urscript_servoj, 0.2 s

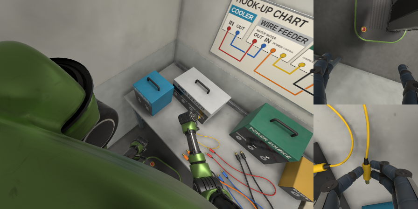R joints -38 7 80 -37 -68 -106, 487 26 940, 4 7 -100, -90 44 -1, 11, tips 0 -12 145, 12 16 146, -12 15 147. L joints 1 -25 72 -1 -87 -1, 118 222 744, 1 0 -100, -100 0 -1, 126, tips 0 75 145, 12 -74 147, -12 -74 147. Torso joints 841. Base. Head 32 61. Camera 87 36 1829, 41 26 -88, 53 -85 0
servoj([-0.6675, 0.1212, 1.4029, -0.6459, -1.1884, -1.8458]) # right
rq_move(234) # right
set_thumb([0.000, -0.012, 0.145]) # right
set_index([0.012, 0.016, 0.146]) # right
set_middle([-0.012, 0.015, 0.147]) # right
servoj([0.0170, -0.4295, 1.2596, -0.0091, -1.5140, -0.0174]) # left
rq_move(0) # left
set_thumb([0.000, 0.075, 0.145]) # left
set_index([0.012, -0.074, 0.147]) # left
set_middle([-0.012, -0.074, 0.147]) # left
set_torso([0.841])
set_base([0.000, 0.000, 0.0000])
set_head([0.5641, 1.0646])

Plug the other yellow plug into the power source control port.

servoj([-0.6575, 0.1104, 1.4468, -0.6492, -1.2411, -1.8317]) # right
rq_move(255) # right
set_thumb([0.000, 0.007, 0.136]) # right
set_index([0.012, 0.001, 0.140]) # right
set_middle([-0.012, -0.002, 0.140]) # right
